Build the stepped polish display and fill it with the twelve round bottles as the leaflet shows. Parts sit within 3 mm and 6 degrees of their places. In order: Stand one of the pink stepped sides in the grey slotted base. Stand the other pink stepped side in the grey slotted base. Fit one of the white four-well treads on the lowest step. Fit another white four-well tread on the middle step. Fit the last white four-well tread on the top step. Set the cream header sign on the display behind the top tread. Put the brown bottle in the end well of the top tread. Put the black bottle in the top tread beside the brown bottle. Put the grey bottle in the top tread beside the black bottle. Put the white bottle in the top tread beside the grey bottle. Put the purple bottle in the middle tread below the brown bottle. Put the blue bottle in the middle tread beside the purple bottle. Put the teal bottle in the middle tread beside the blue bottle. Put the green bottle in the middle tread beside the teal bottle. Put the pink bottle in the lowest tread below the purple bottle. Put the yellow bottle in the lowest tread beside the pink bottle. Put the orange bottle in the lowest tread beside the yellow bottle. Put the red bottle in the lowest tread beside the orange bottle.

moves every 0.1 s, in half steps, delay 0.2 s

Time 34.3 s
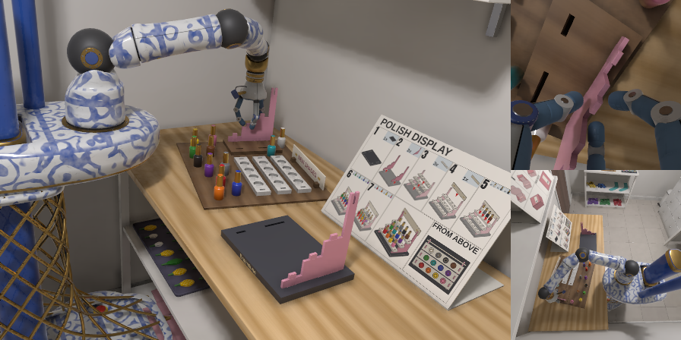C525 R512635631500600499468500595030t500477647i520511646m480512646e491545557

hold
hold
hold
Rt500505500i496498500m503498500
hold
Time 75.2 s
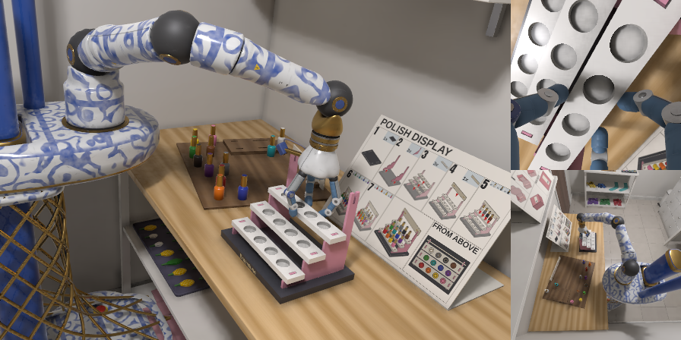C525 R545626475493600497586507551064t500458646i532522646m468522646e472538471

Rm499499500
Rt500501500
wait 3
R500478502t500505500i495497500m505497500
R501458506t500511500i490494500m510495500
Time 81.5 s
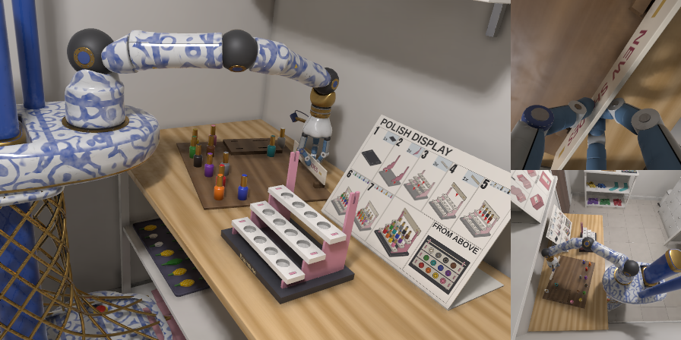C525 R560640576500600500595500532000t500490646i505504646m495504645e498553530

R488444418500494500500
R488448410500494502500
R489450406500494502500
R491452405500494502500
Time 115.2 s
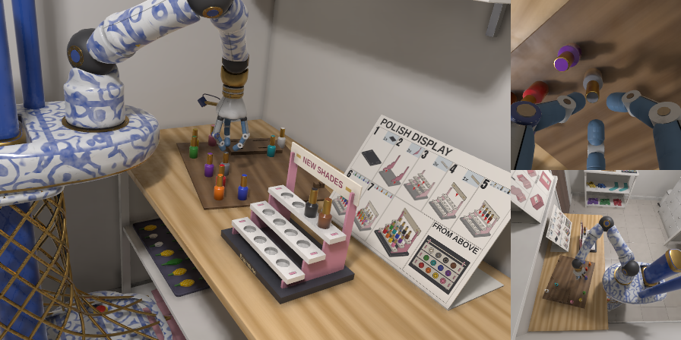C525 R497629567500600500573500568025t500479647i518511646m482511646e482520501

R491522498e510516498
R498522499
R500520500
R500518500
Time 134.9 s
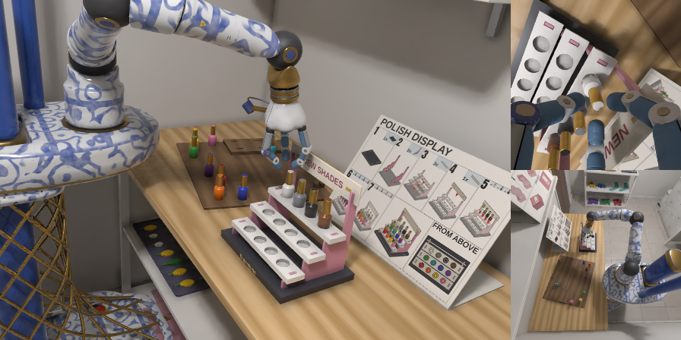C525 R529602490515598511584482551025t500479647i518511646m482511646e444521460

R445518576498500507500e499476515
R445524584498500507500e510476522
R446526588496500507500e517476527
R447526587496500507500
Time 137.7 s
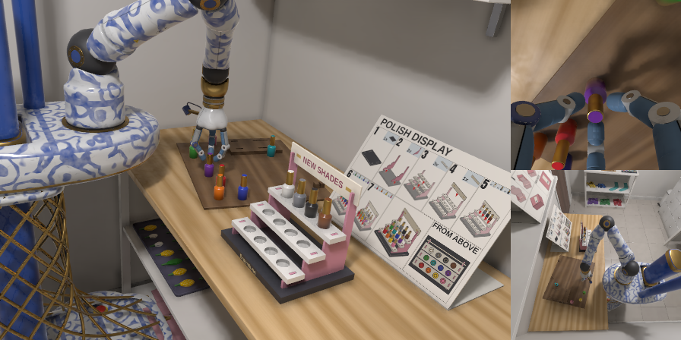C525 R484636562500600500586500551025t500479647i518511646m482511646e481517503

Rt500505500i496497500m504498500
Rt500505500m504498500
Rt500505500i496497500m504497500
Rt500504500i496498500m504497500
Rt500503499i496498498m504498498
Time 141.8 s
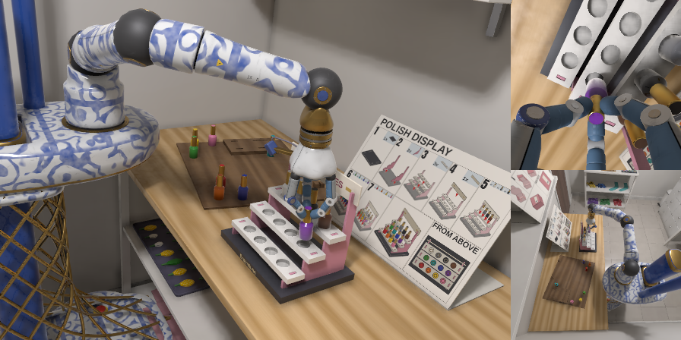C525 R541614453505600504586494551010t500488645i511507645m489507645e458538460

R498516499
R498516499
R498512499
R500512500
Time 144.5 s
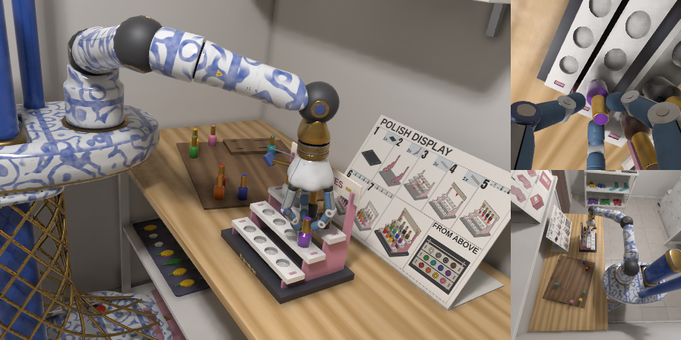C525 R541620452505600503586494551025t500479647i518511647m482511647e458541459

R496458501
R490454509500502500500
R482462519500504500500
R467476541499506502500
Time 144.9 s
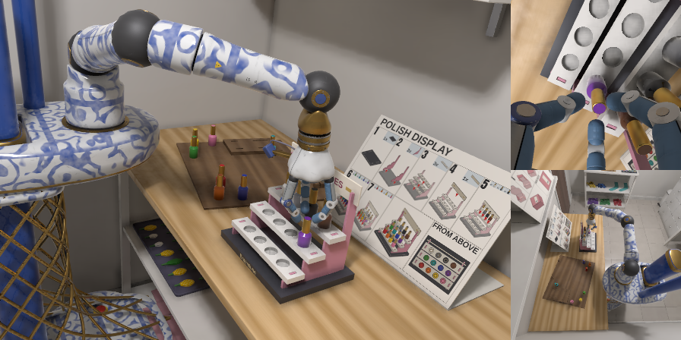C525 R540614453505600503586494551026t500479647i518511647m482511647e457538459

R454488563499508502500
R445500578500510502500
R443508584501512504500
R444512588501512504500e477468506
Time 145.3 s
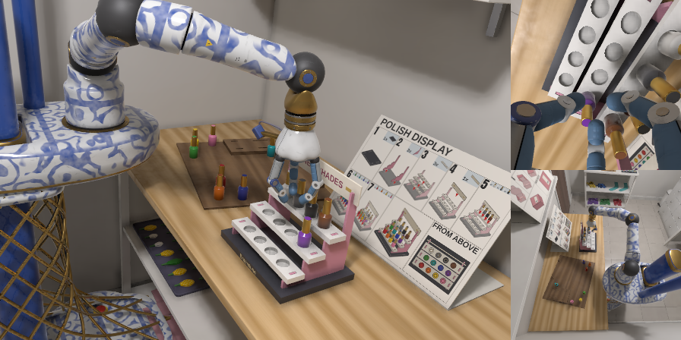C525 R531610465505600502589495546026t500479647i518511647m482511647e449527459

R448514591501512504500e486472510
R453514594501514504500e498472515
R458516597501514504500
R462518598501512504500
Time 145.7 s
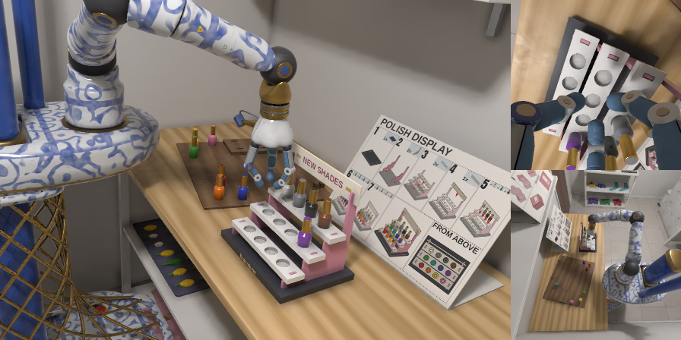C525 R520613485503600501593497537026t500479647i518511647m482511647e446520461

R466520597501512504500
R473520599500512502500
R476522601500512502500
R475522599501512504500
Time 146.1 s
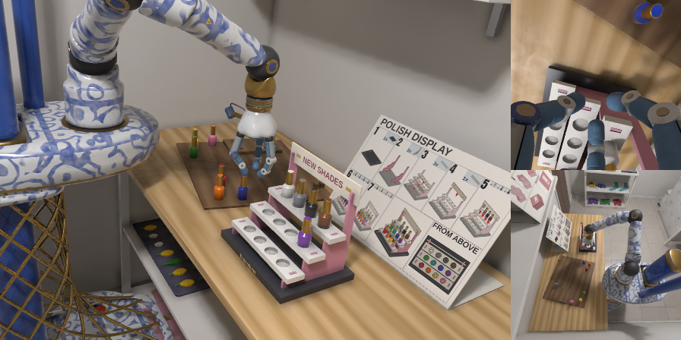C525 R513617506502600500596498528026t500479647i518511647m482511647e451515468

R477524596501510504500
R479528592500508502500
R481532583500506502500e550514537
R487534557
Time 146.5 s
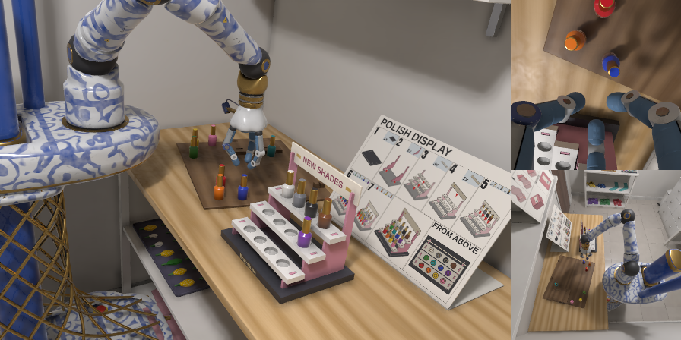C525 R509622525500600500598500521026t500479647i518511647m482511647e459514475

R493534531502502500500
R497522513
hold
hold
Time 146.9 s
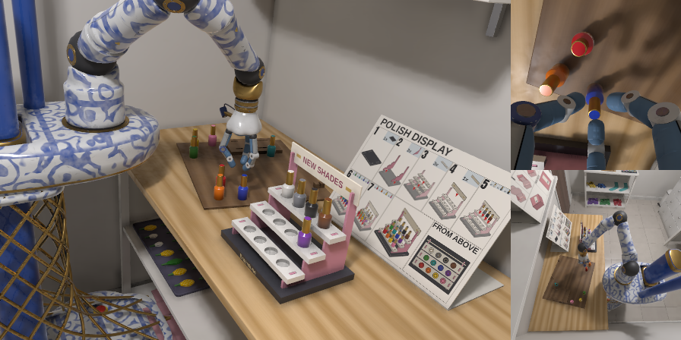C525 R506629536500600500598500519026t500479647i518511647m482511647e469517482

hold
hold
R505492495500490500500
R507484488500482500500
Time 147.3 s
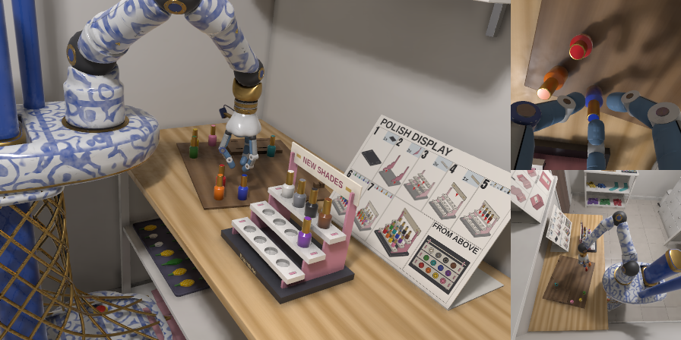C525 R506629536500600500598500519026t500479647i518511647m482511647e469517482

R509484487500480500500
R507488488500480500500
R506494492500482500500
R504496493500484500500
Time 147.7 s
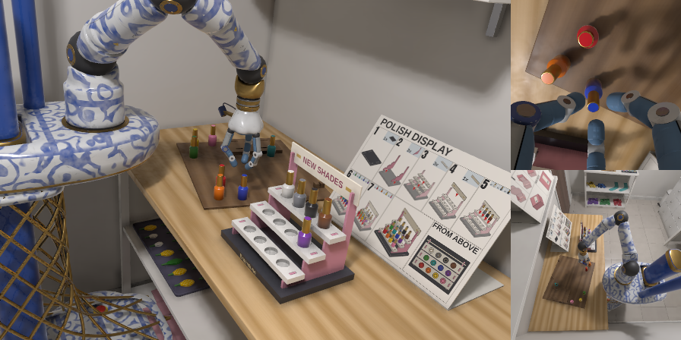C525 R508627534500600500595500531026t500479647i518511647m482511647e468517480

R504498493500484500500
R504498493500486500500
R505502495500486500500
R503506495500486500500
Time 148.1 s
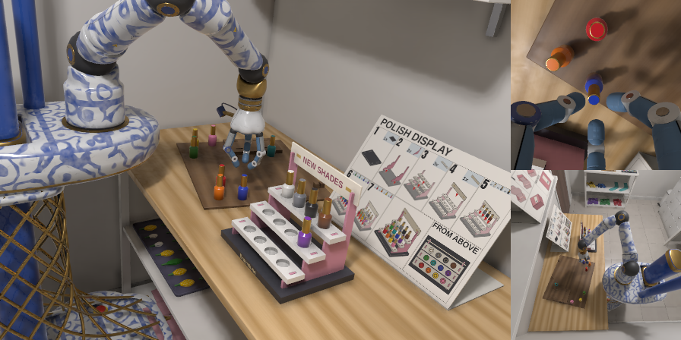C525 R509626532500600500590500543026t500479647i518511647m482511647e467518478

R503514495500488500500
R503520497500492500500
R502514500
R500504500
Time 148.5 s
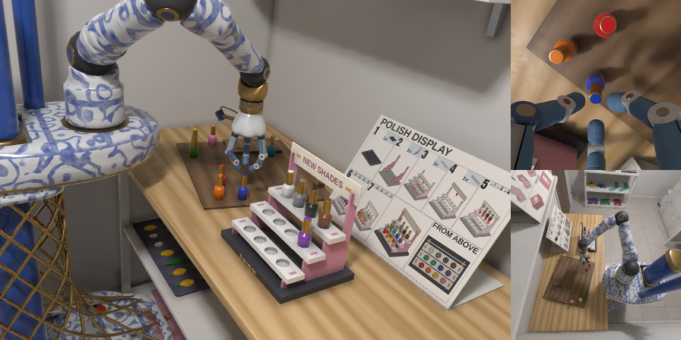C525 R510629531500600500586500551026t500479647i518511647m482511647e468521477

hold
hold
R500516500
R500532500
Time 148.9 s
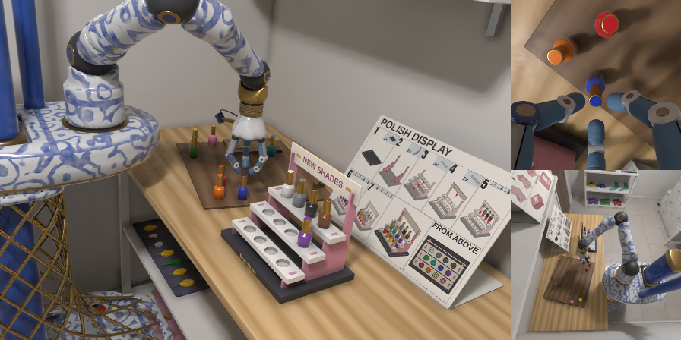C525 R510629531500600500586500551026t500479647i518511647m482511647e468521477

R500532500
R500526500
hold
R500504500
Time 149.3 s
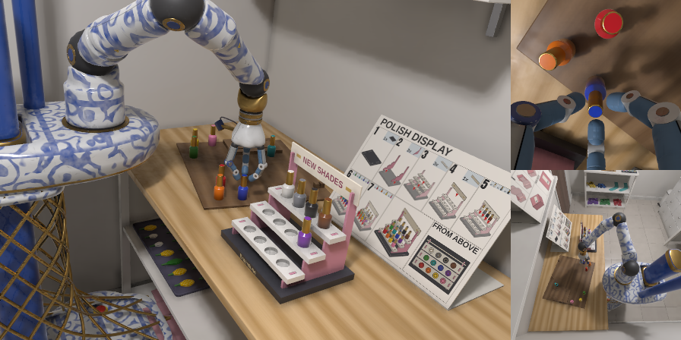C525 R510636531499600500586500551026t500479647i518511647m482511647e471525477

R500500500
hold
Rt500503500i497498500m503498500
Rt500505500i495497500m505497500
Rt500505500m505497500
Rt500505500i495497500m505497500
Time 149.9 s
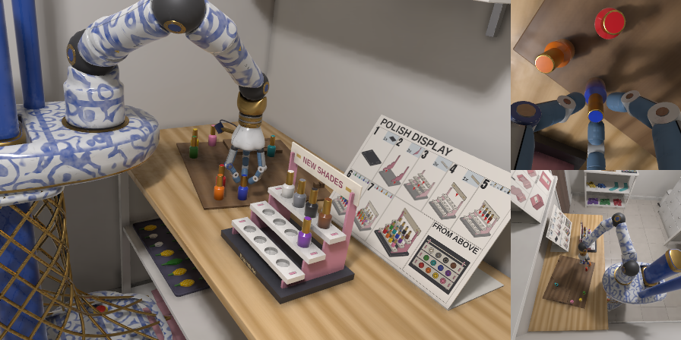C525 R510636531500600500586500551024t500480647i517510647m483510647e471525478

Rt500504499i495497498m505497498
Rt500511495i486492492m514492492
R500496498t500517490i479487485m522487485
R500478494i480488486m520488486
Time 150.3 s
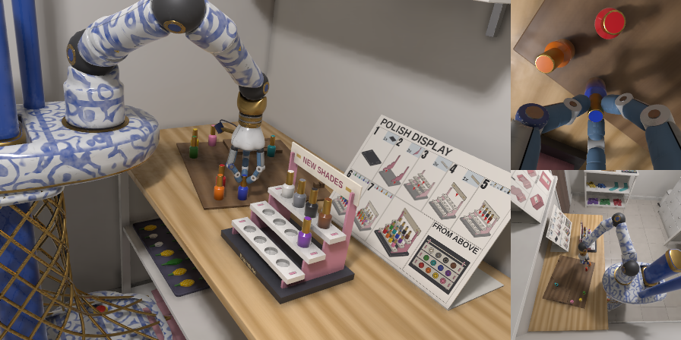C525 R510636531500600500586500551013t500485647i512508647m487508647e471525478

R502458483i481489487
R504448458500500498500i480488486m520488486
R506446435501500498500t500516490i479487485m521487485
R508448418t500517491
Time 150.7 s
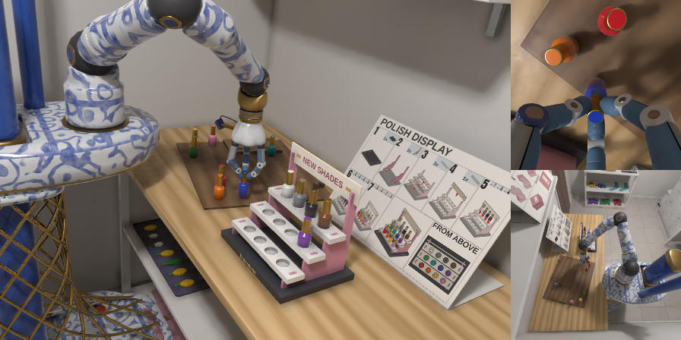C525 R510630528500600500586500551010t500487646i511507646m489507646e465521475

R511450411501500498500t500517490m522487484
R510454409t500519489i477486483m523486483
R512458406500500498500
R520464404501500498500
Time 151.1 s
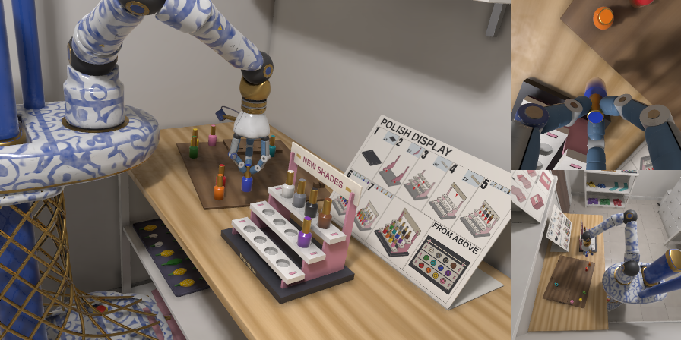C525 R512619510502600502586498551010t500487646i511507646m489507646e451517467

R526472405501500498500
R537480406
R545486408500500498500
R552490411
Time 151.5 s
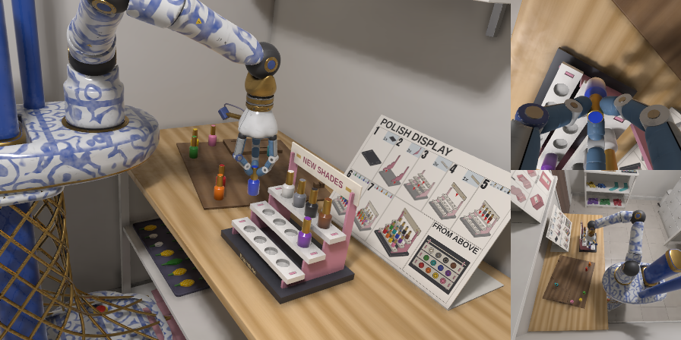C525 R516612489503600503586496551010t500487646i511507646m489507646e443519461

R555492414499500496500
R553498425
R551506438500500498500
R542520461
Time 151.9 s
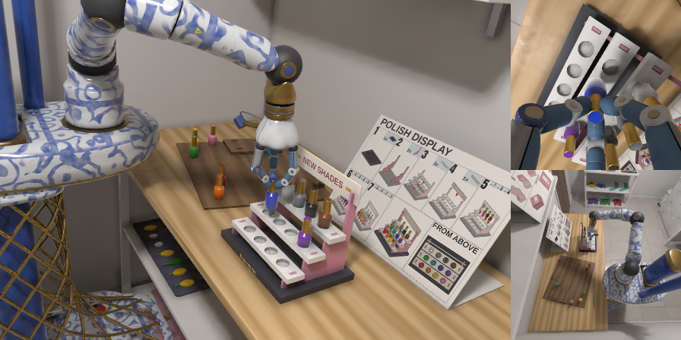C525 R526610472504600504586495551010t500487646i511507646m489507646e445524459

R529528483
R514520497
hold
hold
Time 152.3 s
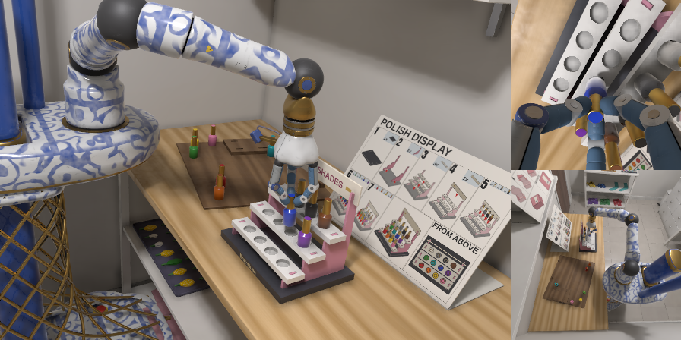C525 R534614462504600504586494551010t500487646i511507646m489507646e452532459

hold
R502506500
R504514501
R504516501
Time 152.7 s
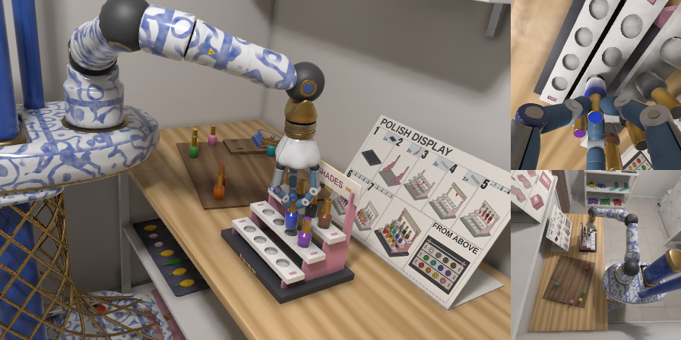C525 R535614462505600503586494551010t500487646i511507646m489507646e452532459

R502512500
R500510500
R500510500
R500510500
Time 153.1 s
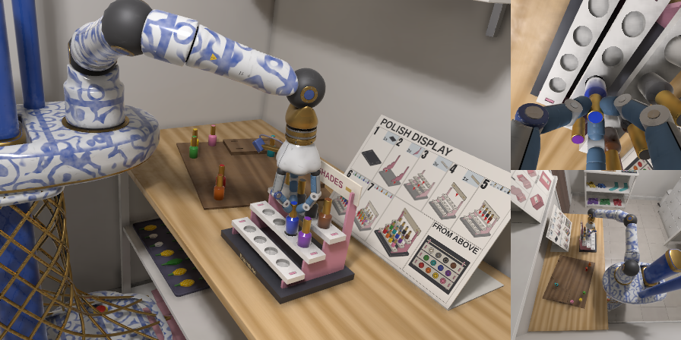C525 R535617462505600503586494551010t500487646i511507646m489507646e453534458

R500510500
hold
hold
hold
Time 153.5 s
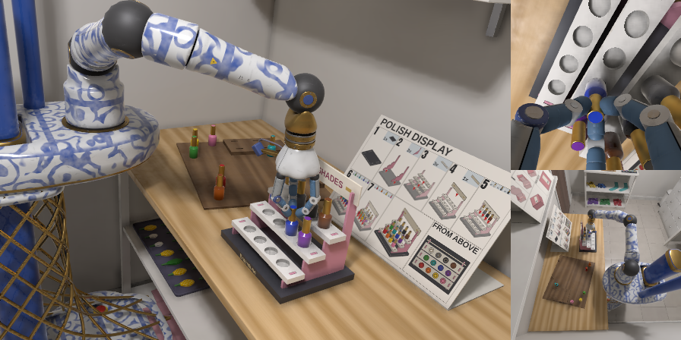C525 R535620462505600503586494551010t500487646i511507646m489507646e454535458

Rt500510495i488492493m513492493
Rt500501500i499500500m501500500
Rt500499500i501500500m499500500
Rt500499500i501501500m499501500
Rt500498499i501501499m499501499
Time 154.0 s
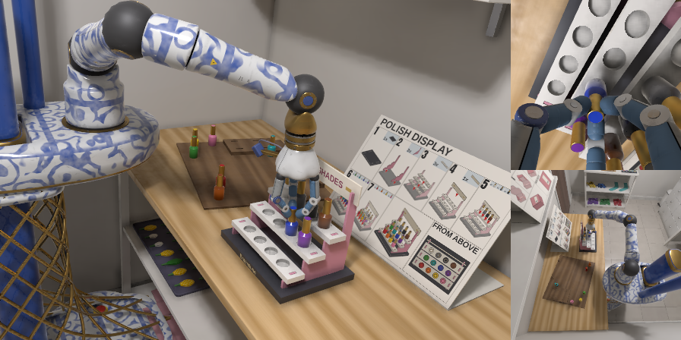C525 R535620462505600503586494551011t500486646i512507646m488507647e454535458

Rt500498499i502501499m498501499
Rt500495500i505502500m495502500
Rt500496501
hold
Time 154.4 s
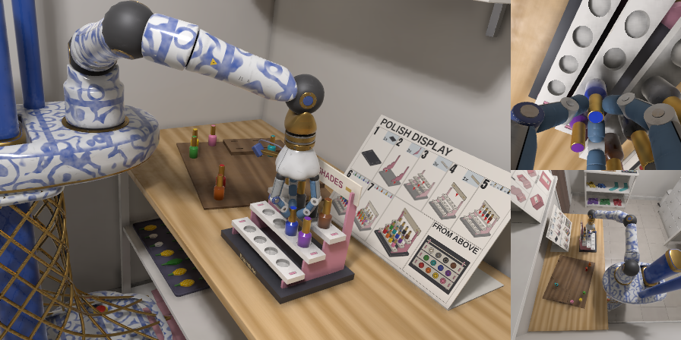C525 R535620462505600503586494551019t500482646i515509646m485509646e454535458

hold
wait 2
R500478500
R496456501
R490448511
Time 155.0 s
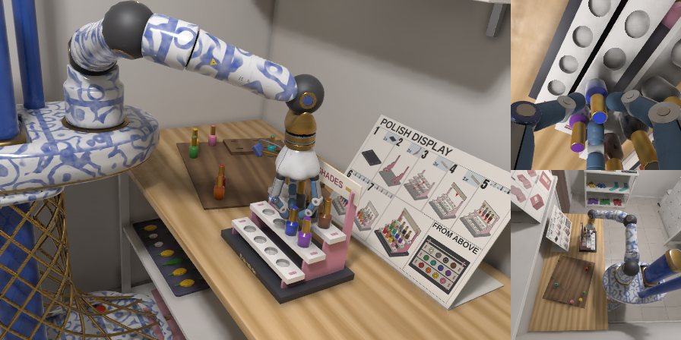C525 R535620462505600503586494551025t500480646i518510646m482510647e454535458

R482452525
R471460550
R461470574
R456478589500500502500
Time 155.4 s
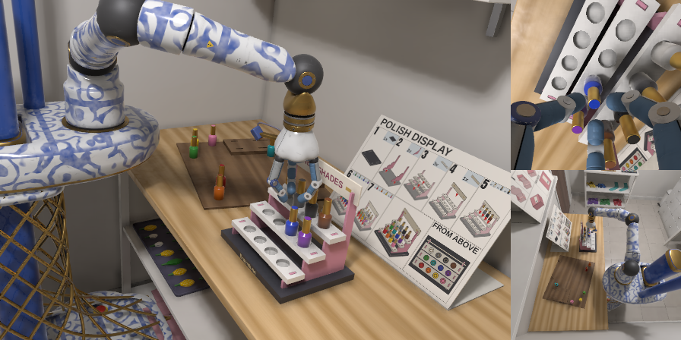C525 R533610465505600503586494551025t500480646i518510646m482510647e451529459

R458482595
R461486598499500504500e494466518
R461490600
R466494603
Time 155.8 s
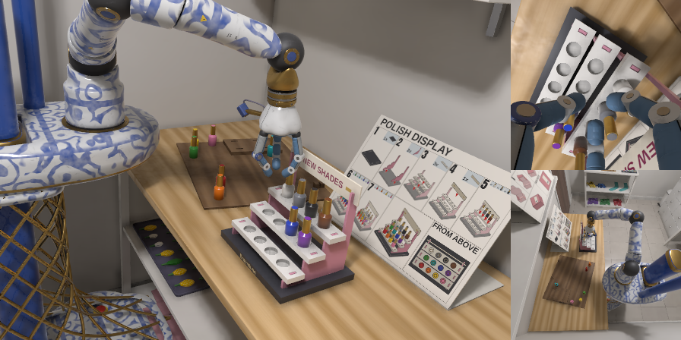C525 R525604483505600503586494551025t500480646i518510646m482510647e446519463

R475498605
R487504606500500502500
R499510605
R508514605500500502500
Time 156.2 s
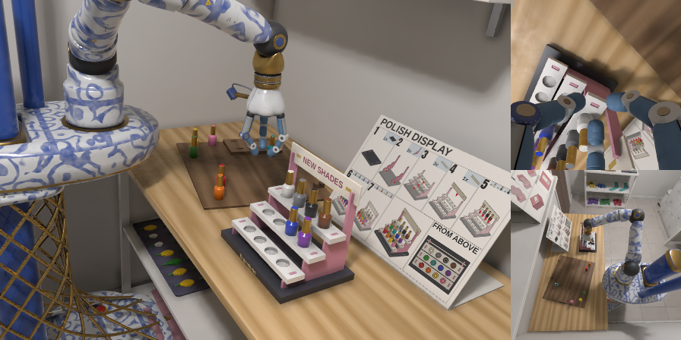C525 R518603505504600502586496551025t500480646i518510646m482510647e448512468

R513516604
R518518605500500502500
R520518604
R519520602500500502500
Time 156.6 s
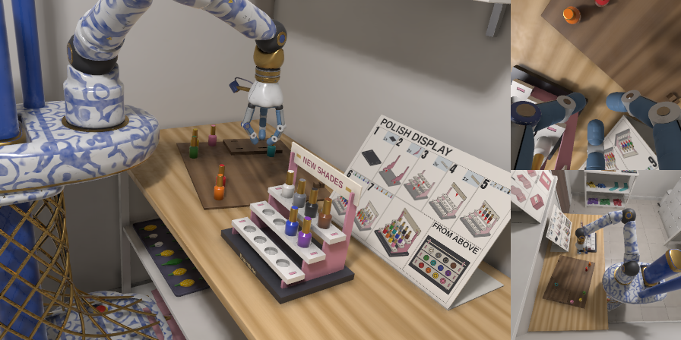C525 R520606531503600501586497551025t500480646i518510646m482510647e464512482

R517520603
R515520603
R515520603
R517520603500500500500
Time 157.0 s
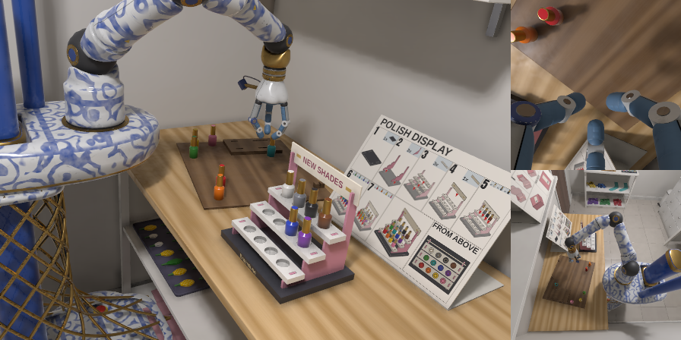C525 R523610551501600501586499551025t500480646i518510646m482510647e475515493

R517520603
R515520603
R515520601502498500500
R515524601
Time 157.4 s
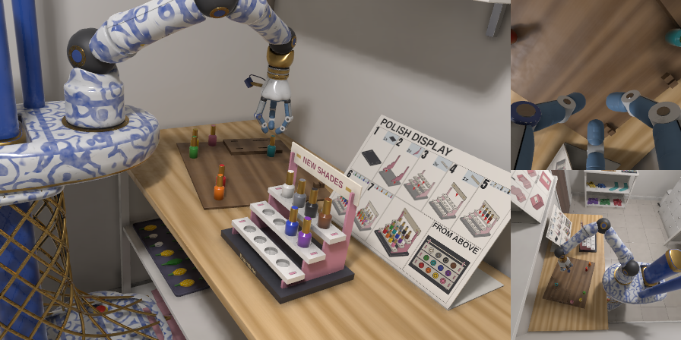C525 R528616576500600500586500551025t500480646i518510646m482510647e488524514

R513526602500500500500
R512528598
R511532588
R509538562
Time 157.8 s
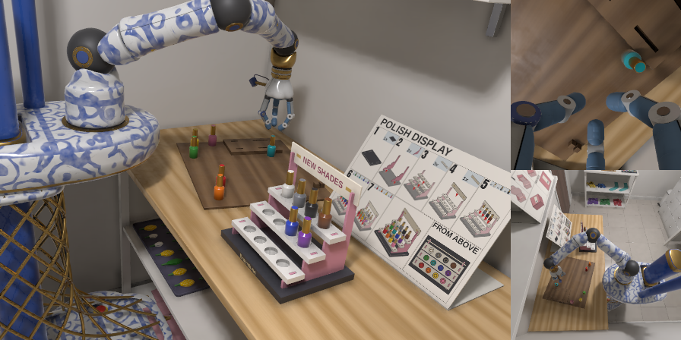C525 R530620596500600500586501551025t500480646i518510646m482510647e492531529

R504538534
R503524514
R501506504502500500500
R500500500
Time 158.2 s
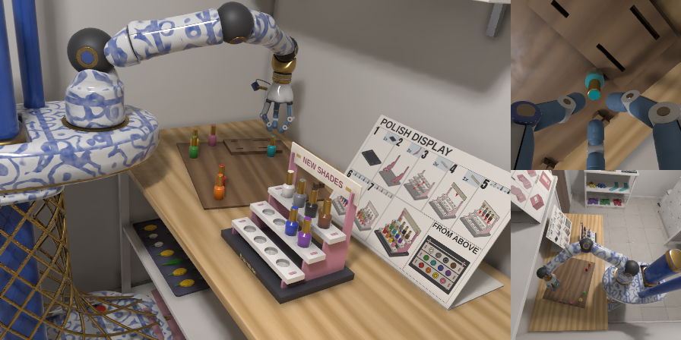C525 R532629610500600499586501551025t500480646i518510646m482510647e494541543

hold
R500500498
R495508495
R490518492
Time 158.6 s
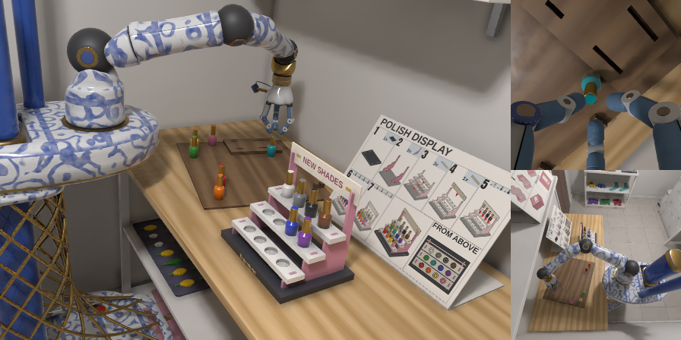C525 R532629610500600500586500551025t500480646i518510646m482510647e494541543

R492522494
R497520497
R500520500
R500518500
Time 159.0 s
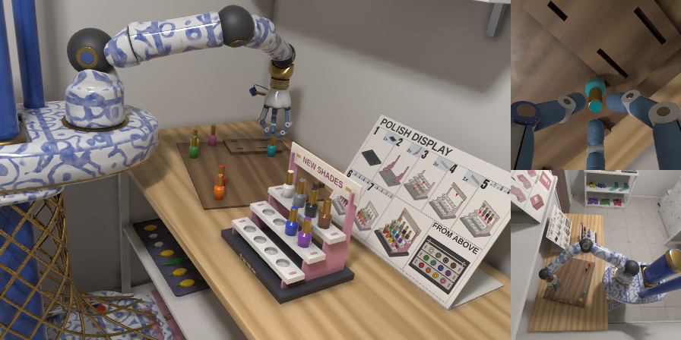C525 R531633609500600500586500551025t500480646i518510646m482510647e495542542

R500512500
hold
hold
hold
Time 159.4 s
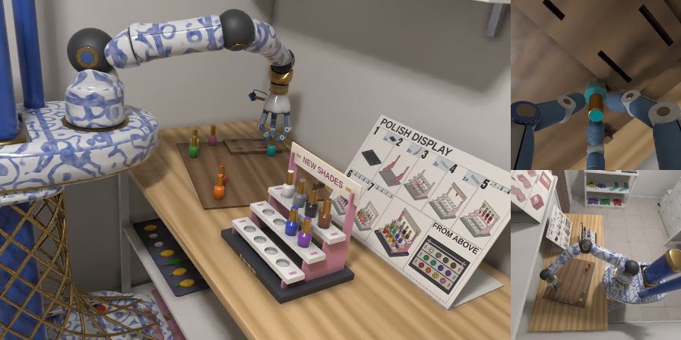C525 R531636609500600500586500552025t500480646i518510646m482510647e495544542

Rt500505500i496498500m504498500
hold
Rt500505500i496498500m504498500
Rt500505500i496498500m504497500
Ri496498500m504498500
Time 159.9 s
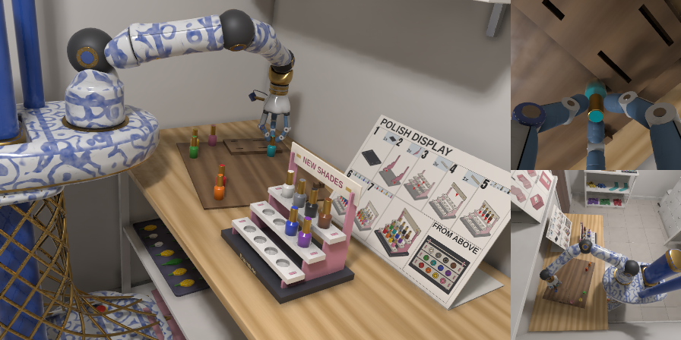C525 R531636609500600500586500551018t500484646i515509646m485509647e495544542

Rt500504498i495497498m506497497
Rt500512493i485491490m516491489
Rt500517489i478487484m522487483
R499488494t500512493i484491490m515491490
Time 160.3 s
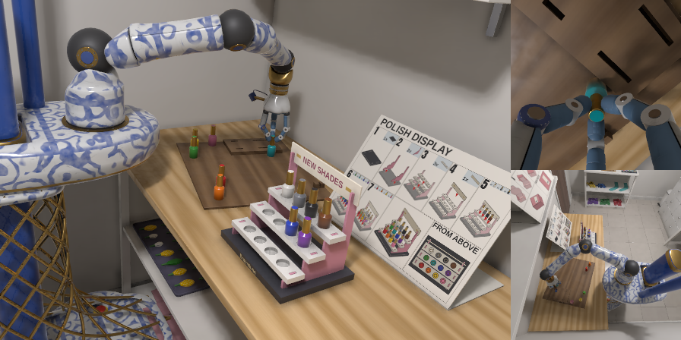C525 R531636609500600500586500551011t500487646i512507646m488507646e495544542

R499468486
R496456466t500514493i482490489m517490489
R492454436t500515492i481490488m518489488
R489460412500500498500t500516491i480489486m520488487
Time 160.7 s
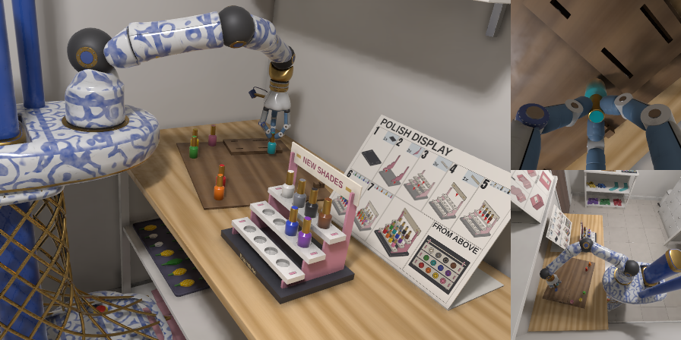C525 R530631606500600500586500551010t500487645i512507646m488507645e495539538

R488466400t500518490i478487484m522487485
R486470394500500500500t500520488i475486481m525486482
R486470392t500521487i474486480m526485480
R484470393500500500500m526485481
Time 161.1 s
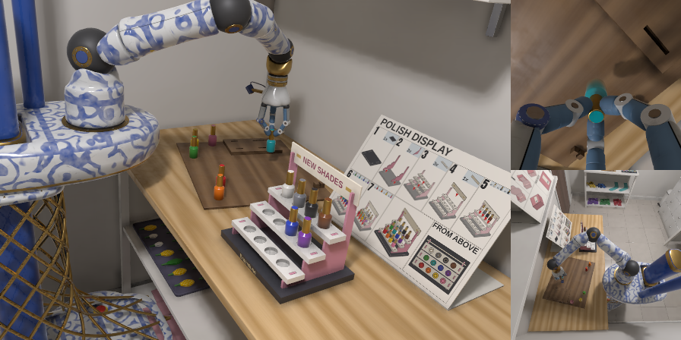C525 R528623585502600501586498551010t500488645i512506645m489507645e491528519

R484472395
R484474395500500500500
R484474393
R484474393500500500500
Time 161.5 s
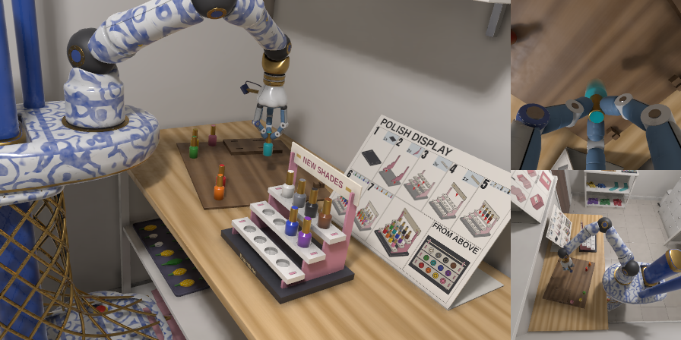C525 R524618565502600501586497551010t500488645i511507645m489507645e484521505

R484474395
R484474395500500500500
R484476395
R484476395500500500500i474485479m526485480
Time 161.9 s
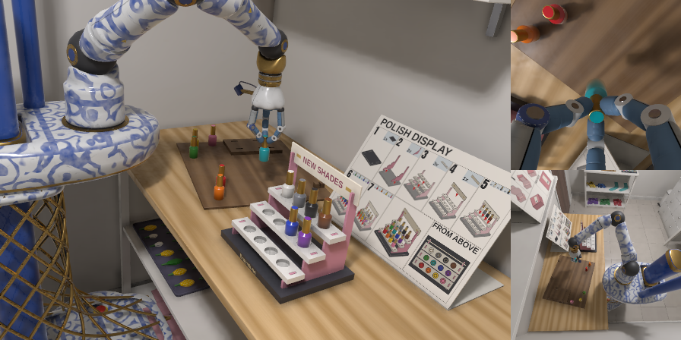C525 R521612542503600502586496552010t500488645i511507645m489507645e471514488

R486476394
R490478393500500500500
R496482394
R507486393500500498500t500521487e453516458
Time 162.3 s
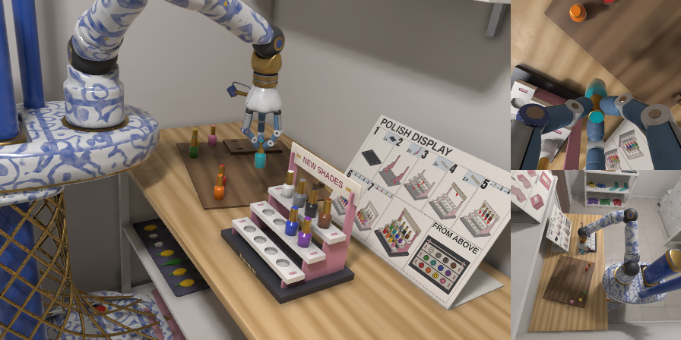C525 R517607519504600503586495551009t500488645i511507645m489507645e456511475

R515492393
R521500394
R527508394500500498500
R531518402
